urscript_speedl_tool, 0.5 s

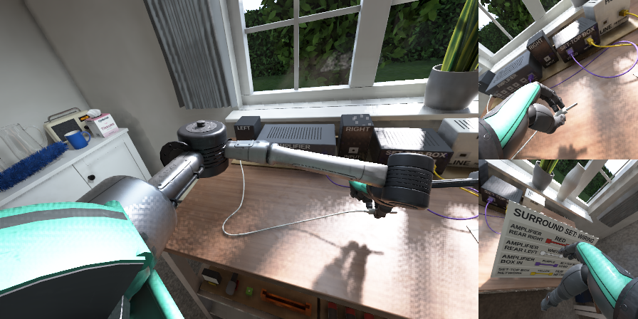R 518 190 29, 0 100 1, 71 0 70, 96, tips 15 -12 123, 21 106 124, 4 106 125, -13 107 122, -28 104 102. L 260 396 303, 11 99 2, -23 4 -97, 10, tips 15 -36 124, 24 -61 125, 6 -61 125, -10 -42 57, -22 -41 52. Base. Head 46 25. Camera 463, -9 55 83, 99 17 0

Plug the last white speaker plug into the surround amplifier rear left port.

speedl(in_tool([0.000, 0.000, 0.000, 0.00, 0.00, 0.00]), a=5) # right
rq_move(0) # right
set_thumb([0.000, 0.000, 0.000]) # right
set_index([0.000, 0.000, 0.000]) # right
set_middle([0.000, 0.000, 0.000]) # right
set_ring([0.000, 0.000, 0.000]) # right
set_little([0.000, 0.000, 0.000]) # right
speedl(in_tool([-0.006, -0.003, -0.008, 0.00, 0.00, -0.05]), a=5) # left
rq_move(255) # left
set_thumb([0.000, 0.000, 0.000]) # left
set_index([0.000, 0.000, 0.000]) # left
set_middle([0.000, 0.000, 0.000]) # left
set_ring([0.000, 0.000, 0.000]) # left
set_little([0.000, 0.000, 0.000]) # left
set_base([0.000, 0.000, 0.000])
set_head([0.00, 0.00])
